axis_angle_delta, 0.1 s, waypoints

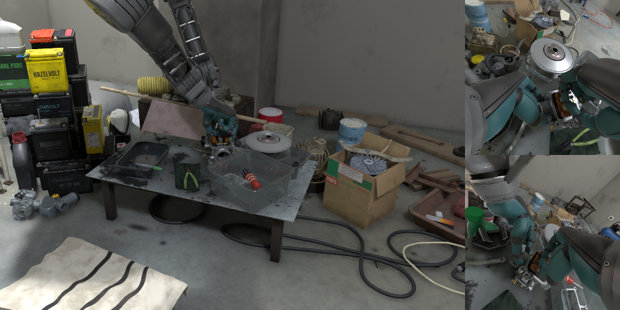R 482 28 93, 1 0 -100, 95 32 1, 0, tips 19 40 106, 19 54 107, 6 45 62, -10 42 56. L 479 66 60, -28 -70 -66, -89 -8 46, 18, tips 15 -23 125, 15 -67 125, 7 -45 63, -10 -43 56. Base. Camera 459 -1126 639, 4 89 -46, 100 -4 2

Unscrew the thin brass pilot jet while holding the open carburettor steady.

right position: -0.4 0.1 -0.8; rotation: 0.00 0.01 1.00 50.3; gripper: 0.0; thumb: 0.1 1.7 -1.1; index: 0.4 -1.8 -1.2; middle: 0.0 0.0 0.1; ring: 0.0 0.0 0.0
left position: -0.2 0.0 -0.1; gripper: 0.2; thumb: 0.1 -0.9 -0.2; index: 0.1 0.7 -0.2; middle: 0.0 0.0 0.0; ring: 0.0 0.0 0.1
base: 0.0 0.0 0.0
